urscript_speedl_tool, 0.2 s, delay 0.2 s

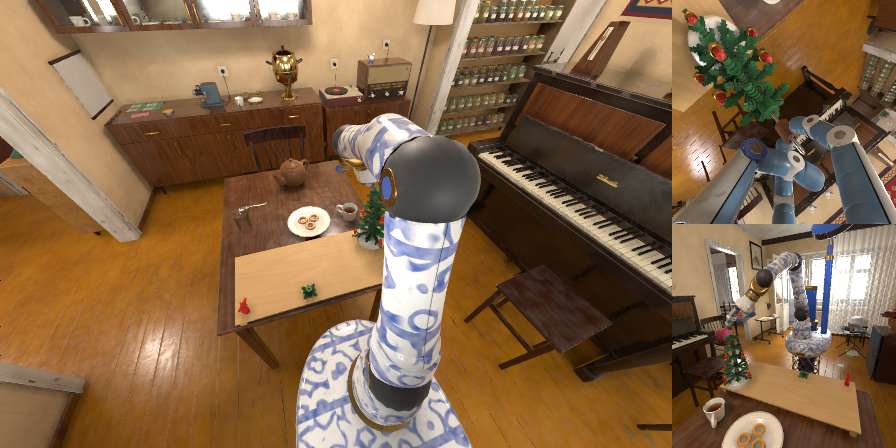R 143 443 606, 46 77 45, 55 -64 54, 24, tips 0 28 102, 14 7 147, -14 8 147. Base. Head -18 47. Camera 778, 0 73 68, 100 0 0

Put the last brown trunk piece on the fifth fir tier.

speedl(in_tool([0.000, -0.016, 0.017, -0.02, -0.01, 0.01]), a=5)
rq_move(239)
set_thumb([0.000, 0.000, 0.000])
set_index([0.000, 0.000, 0.000])
set_middle([0.000, 0.000, 0.000])
set_base([0.000, 0.000, 0.00])
set_head([0.00, 0.00])
